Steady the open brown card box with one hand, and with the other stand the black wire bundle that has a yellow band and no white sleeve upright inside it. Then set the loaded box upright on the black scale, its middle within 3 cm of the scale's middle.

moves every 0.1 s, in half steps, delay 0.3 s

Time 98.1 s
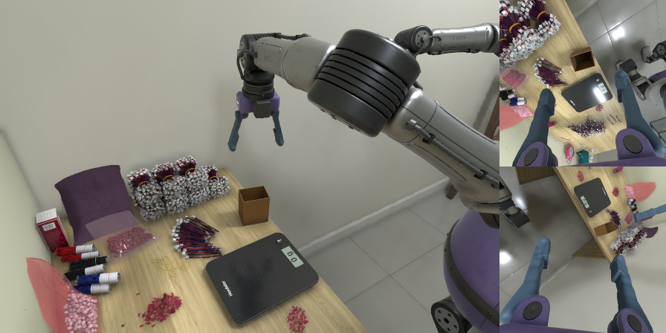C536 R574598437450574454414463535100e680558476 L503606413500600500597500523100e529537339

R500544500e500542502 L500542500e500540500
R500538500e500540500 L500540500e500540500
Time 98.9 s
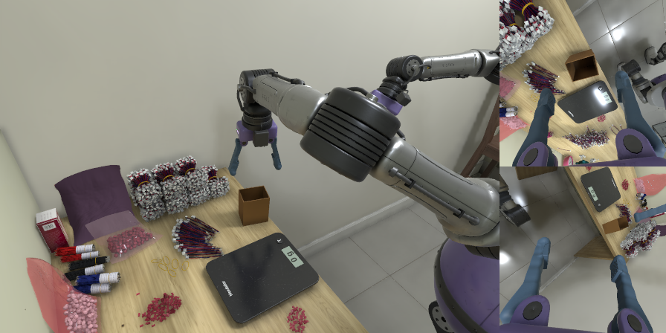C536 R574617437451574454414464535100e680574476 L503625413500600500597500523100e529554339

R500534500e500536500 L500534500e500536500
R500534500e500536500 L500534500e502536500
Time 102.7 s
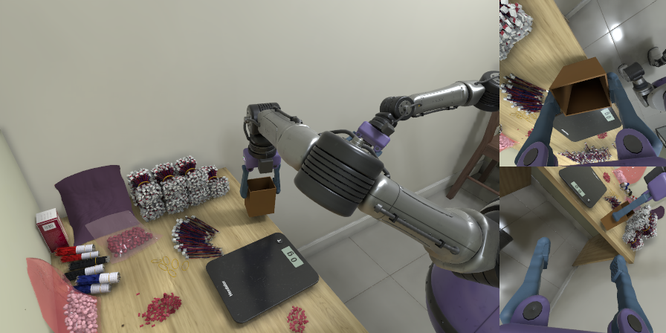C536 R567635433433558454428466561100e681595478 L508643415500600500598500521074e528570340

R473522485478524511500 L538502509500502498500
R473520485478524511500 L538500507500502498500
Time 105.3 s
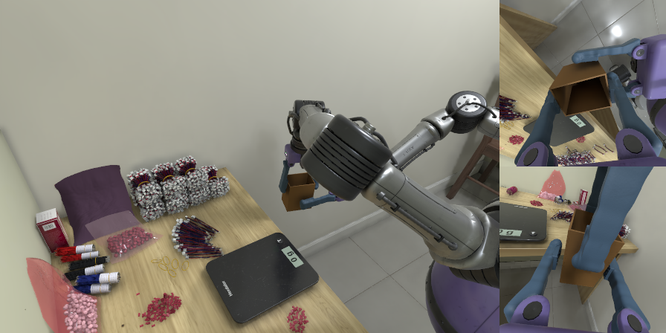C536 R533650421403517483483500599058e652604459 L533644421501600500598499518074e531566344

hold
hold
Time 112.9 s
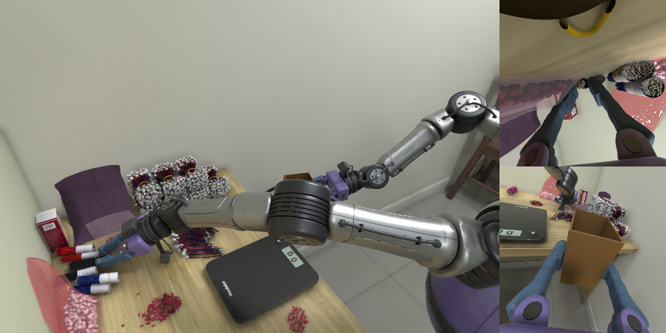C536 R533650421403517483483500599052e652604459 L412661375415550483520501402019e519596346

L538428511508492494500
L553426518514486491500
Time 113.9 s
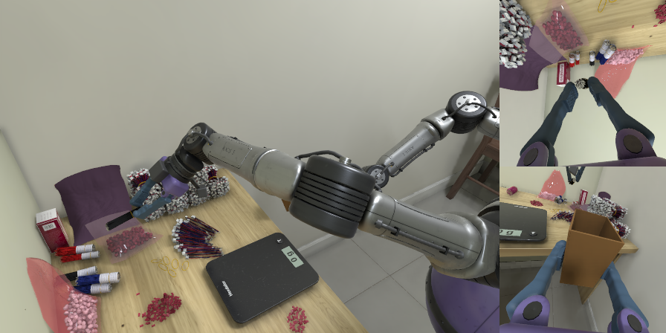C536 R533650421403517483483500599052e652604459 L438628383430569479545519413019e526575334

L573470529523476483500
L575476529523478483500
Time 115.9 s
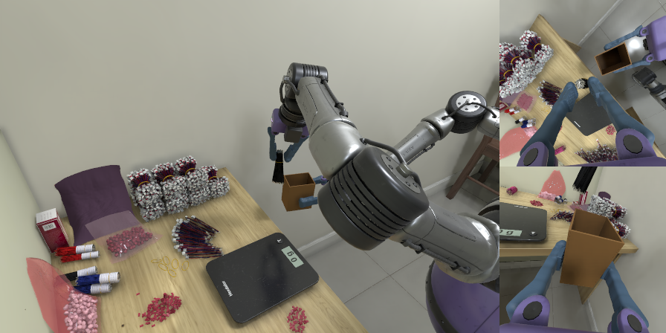C536 R533650421403517483483500599052e652604459 L520614416487596526599512505019e533565322

L532498513510490492500
L516498507506496496500
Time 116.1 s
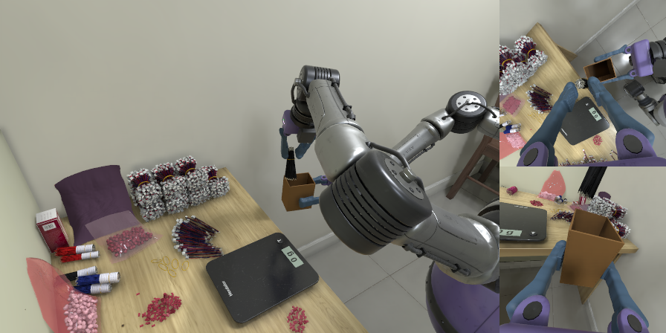C536 R533650421403517483483500599052e652604459 L527614418490594532599506513019e534566321

hold
hold
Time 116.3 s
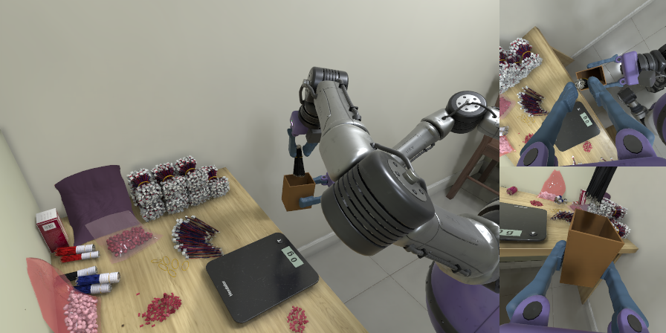C536 R533650421403517483483500599052e652604459 L531614420492593537598501519019e534565320

hold
hold
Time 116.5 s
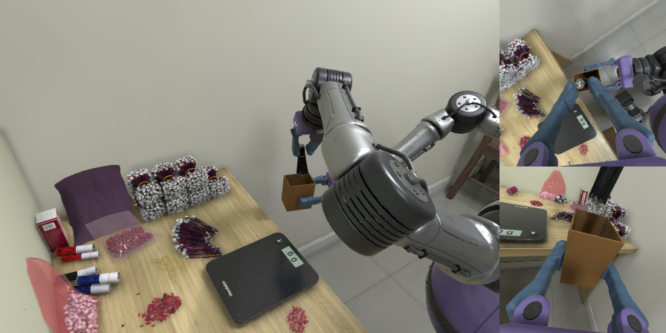C536 R533650421403517483483500599052e652604459 L533614421492592538598500520019e534565320

L500514500
L500530500
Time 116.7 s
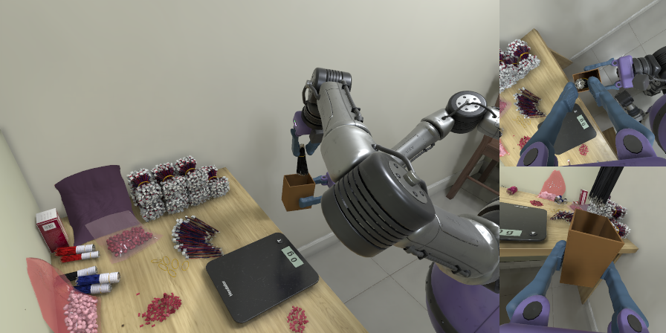C536 R533650421403517483483500599052e652604459 L532614421492592538598500520019e534566319

L500542500
L500550500
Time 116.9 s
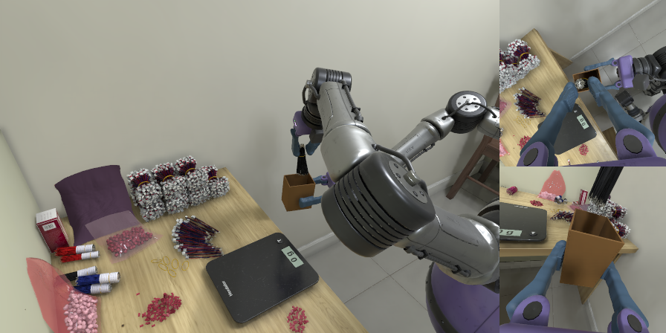C536 R533650421403517483483500599052e652604459 L532614421492592538598500520019e534566319

L500556500
L500560500
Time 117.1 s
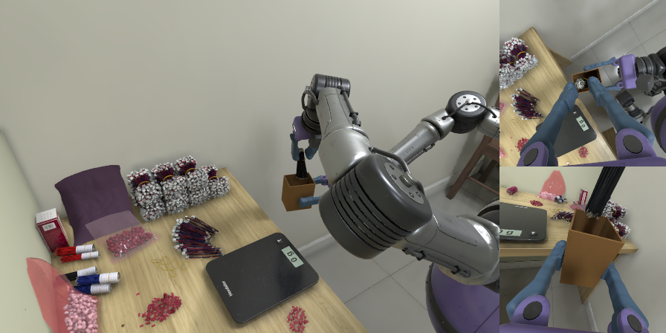C536 R533650421403517483483500599052e652604459 L532618421492592538598500520019e533566319

L500556500500498498500
L500546500
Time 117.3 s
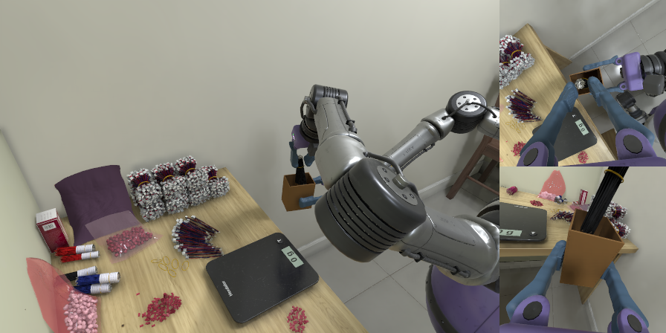C536 R533650421403517483483500599052e652604459 L532624421492592538598500520019e532568320

L500534500500500500500
L500526500
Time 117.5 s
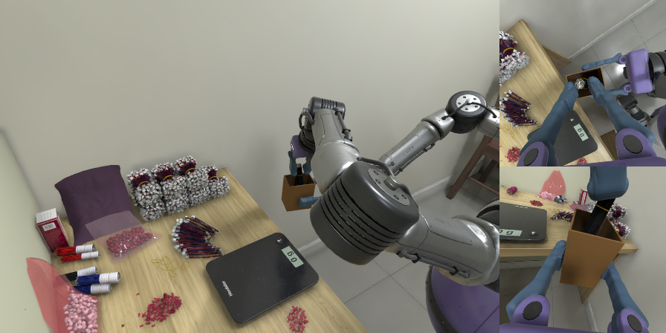C536 R533650421403517483483500599052e652604459 L532631421492592538598500520019e531569320

L500520500
L500516500
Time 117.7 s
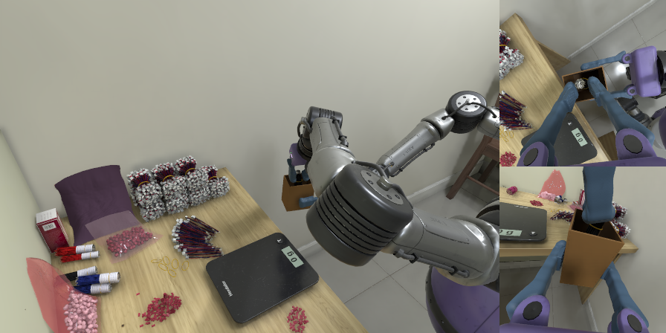C536 R533650421403517483483500599052e652604459 L532635421493592538598499520019e530571321

hold
L500502498500500500510
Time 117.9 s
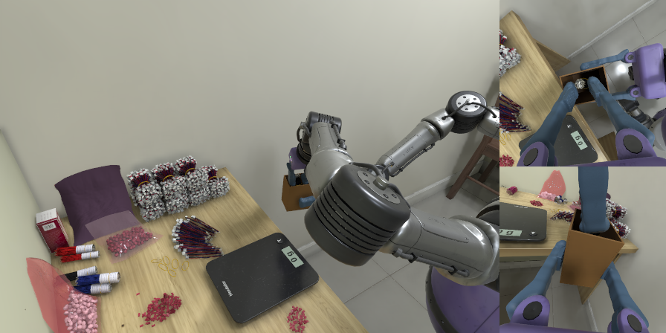C536 R533650421403517483483500599052e652604459 L532638421493592538598500520019e530571321

L500500498500500500508
hold
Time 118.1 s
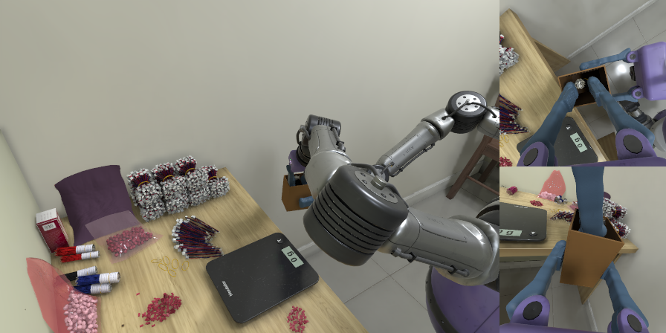C536 R533650421403517483483500599052e652604459 L532639421493592538598500520019e529572322

hold
L500498500
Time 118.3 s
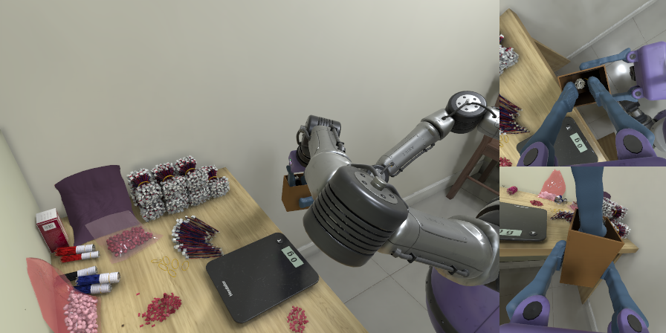C536 R533650420403517483483500599052e652604459 L532639421493592538598500520019e529572321

L500490500
L500478500500500500540
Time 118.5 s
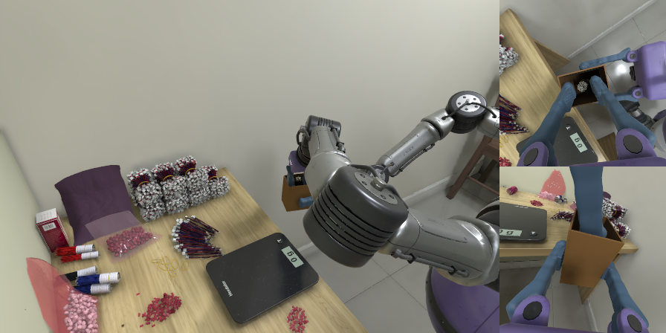C536 R533650421403517483483500599052e652604459 L532639421493592538598499520027e529572321

L500468498498500500540
L500464498494500500540
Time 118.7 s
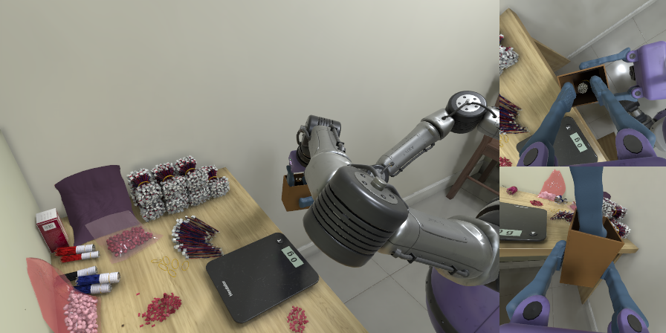C536 R533650421403517483483500599052e652604459 L532639421493592538598499520027e529572321

L500476500482500497540
L502492500472500495536
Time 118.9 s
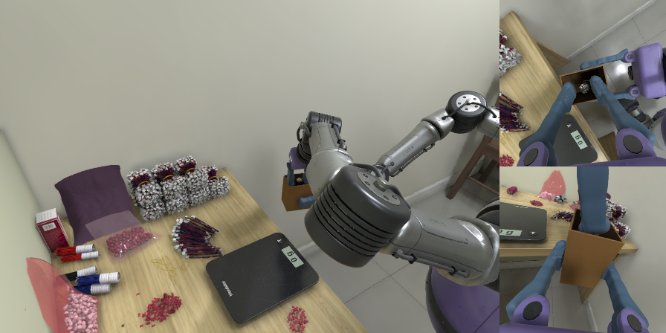C536 R533650421403517483483500599052e652604459 L532636421493592538598499520027e530571321

L502500502468500493500
R500500500 L502502502470500493500
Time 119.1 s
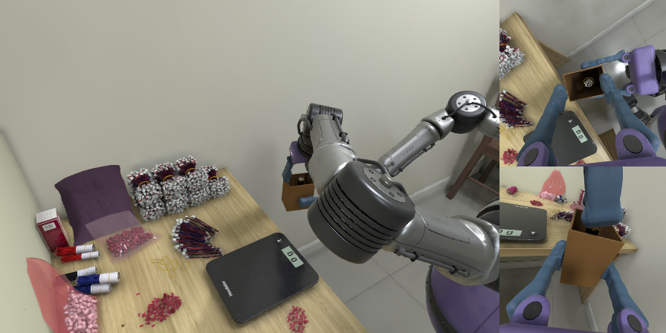C536 R533650421403517483483500599052e652604459 L532632420493593535598500520070e531570321

L504502502474500495500
L504500500476500495500
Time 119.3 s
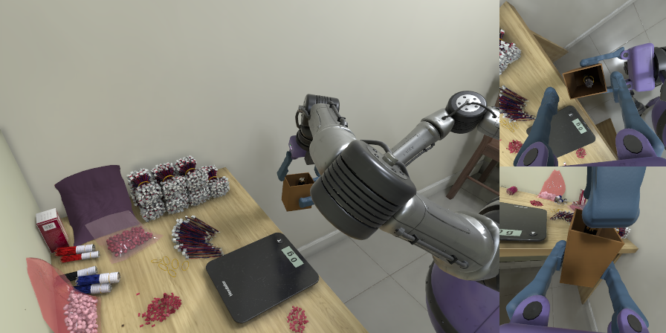C536 R533650421403517483483500599052e652604459 L533632420495597523598500520092e532566327

L502500500482500495500
L500500500488500498500
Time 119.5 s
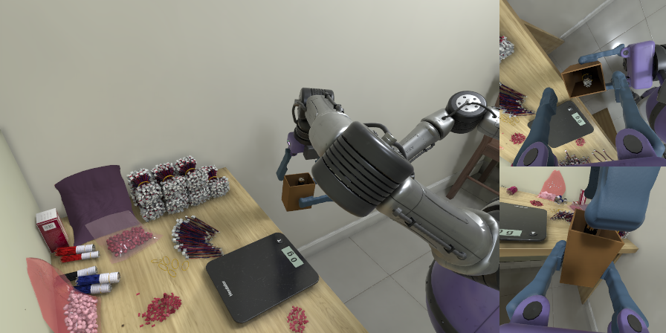C536 R533650421403517483483500599052e652604459 L533632421498599513598500520092e533563333

L500500500494500500500
hold
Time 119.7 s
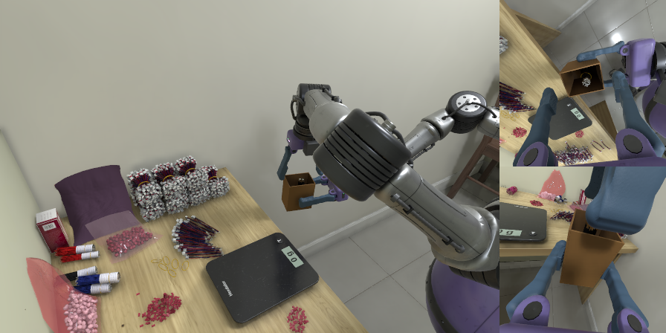C536 R533650421403517483483500599052e652604459 L533632421500600504598500520092e534561339

hold
hold
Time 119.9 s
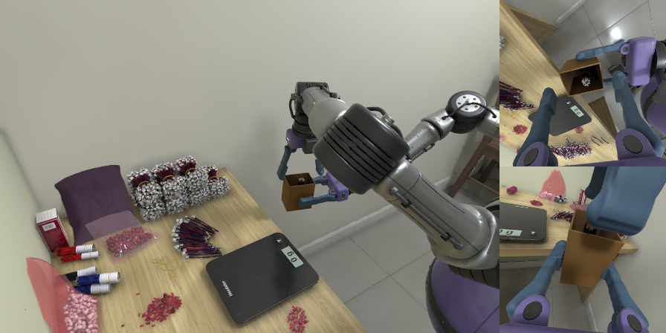C536 R533650421403517483483500599052e652604459 L533632421500600500598500520092e535561342

L498514498e486520499
L498528498e476534499
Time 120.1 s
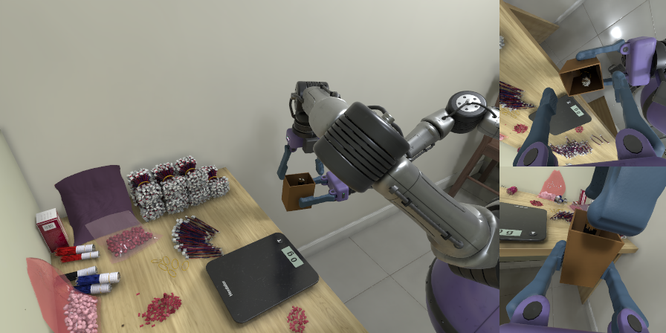C536 R533650421403517483483500599052e652604459 L533632421500600500598500520092e535561342

L498540498e480528503
L500542500e490516508
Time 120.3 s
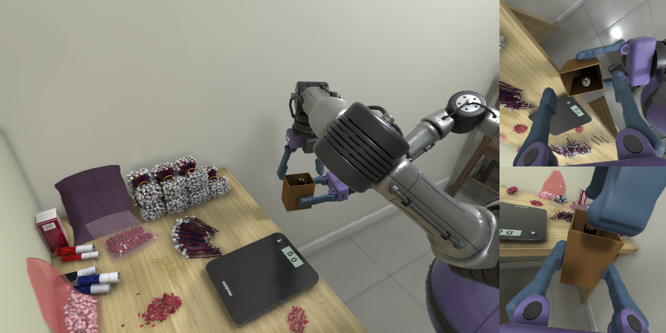C536 R533650421403517483483500599052e652604459 L533632421500600500598500520092e535561342

L500536500500500500500e494512508
L500526500
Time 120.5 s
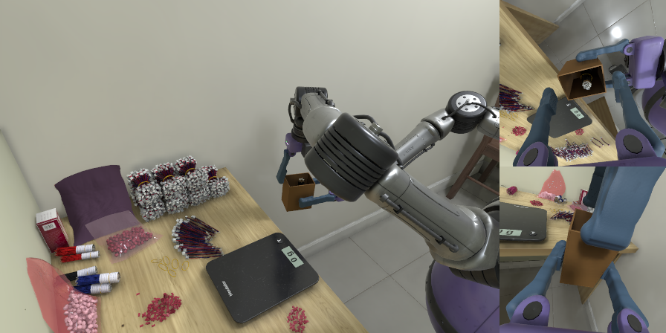C536 R533650421403517483483500599052e652604459 L533636420500600500598500520092e532564342

L500514500
hold
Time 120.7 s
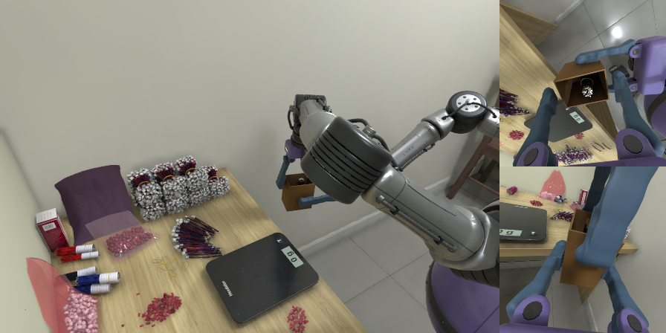C536 R533650421403517483483500599052e652604459 L533641420500600500598500520092e531566343

hold
L500500500500500500488
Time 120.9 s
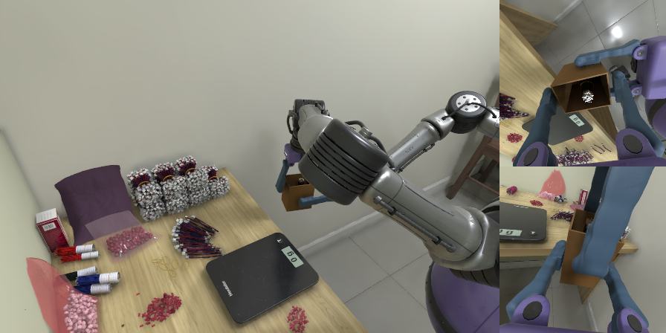C536 R533650421403517483483500599052e652604459 L533643421500600500598500520092e530567343

hold
hold
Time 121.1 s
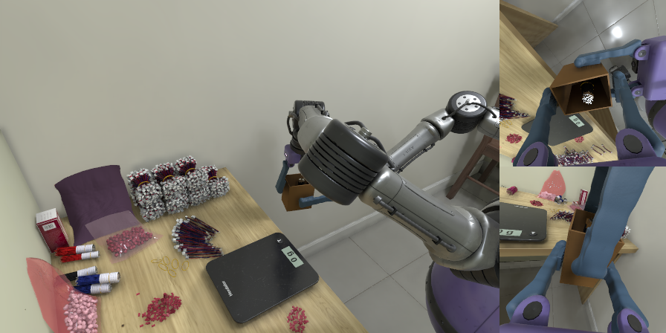C536 R533650421403517483483500599052e652604459 L533644420500600500598500520092e530567343

hold
L500500500500500500492
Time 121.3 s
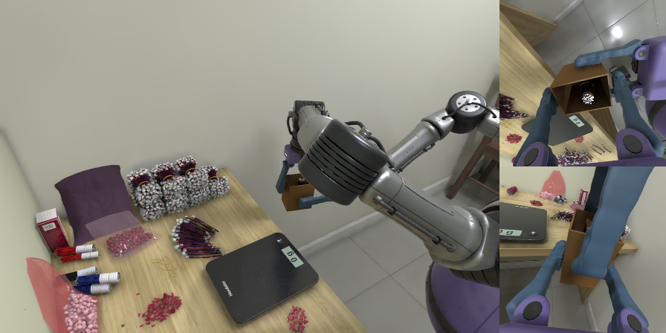C536 R533650421403517483483500599052e652604459 L533644420500600500598500520084e530567343

hold
hold
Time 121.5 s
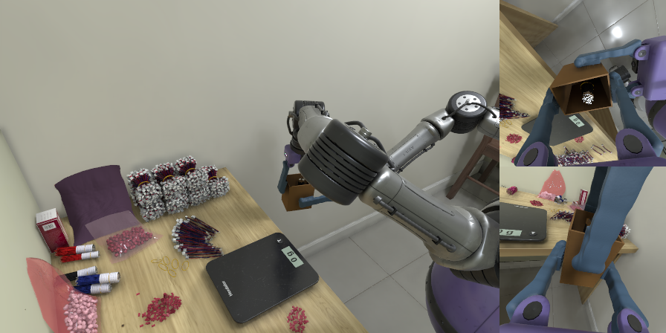C536 R533650421403517483483500599052e652604459 L533644420500600500598500520080e530567343

hold
hold
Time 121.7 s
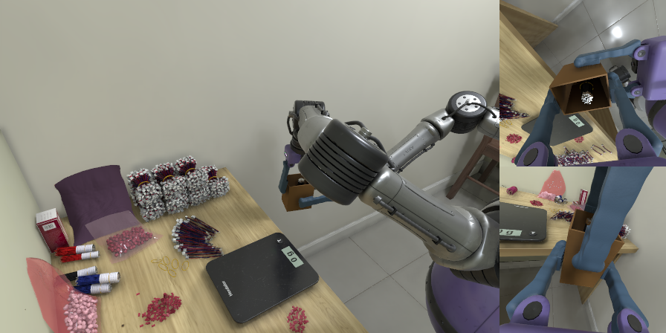C536 R533650421403517483483500599052e652604459 L533644421500600500598500520075e530567343

hold
R500500500500500500538
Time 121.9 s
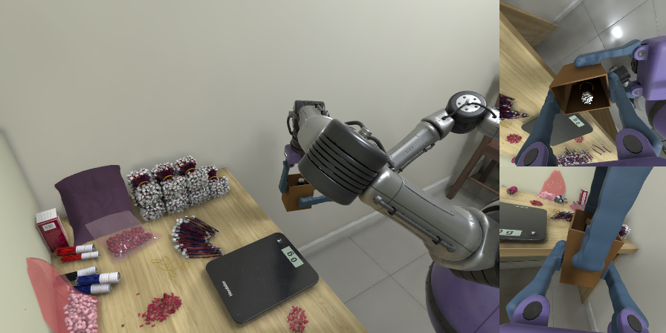C536 R533650421403517483483500599052e652604459 L533644421500600500598500520074e530567343

hold
hold
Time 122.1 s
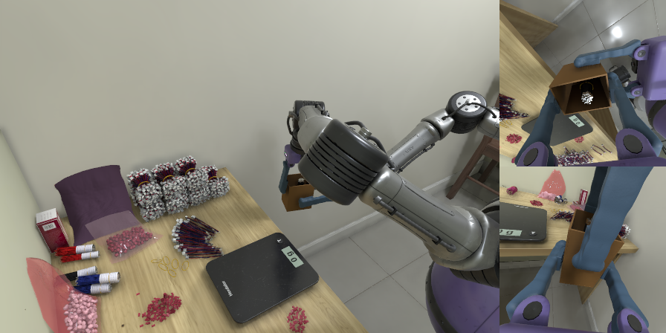C536 R533650421403517483483500599052e652604459 L533644421500600500598500520074e530567343

hold
hold
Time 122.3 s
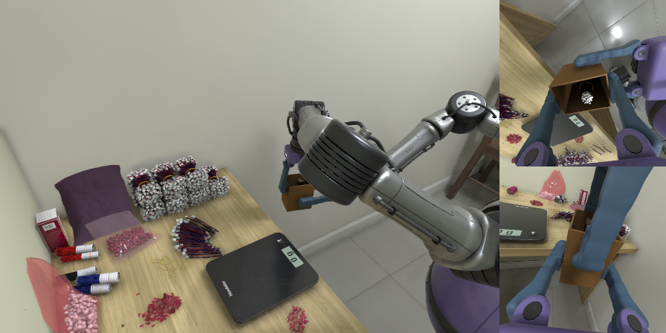C536 R533650421403517483483500599052e652604459 L533644420500600500598500520074e530567343

hold
L492496498
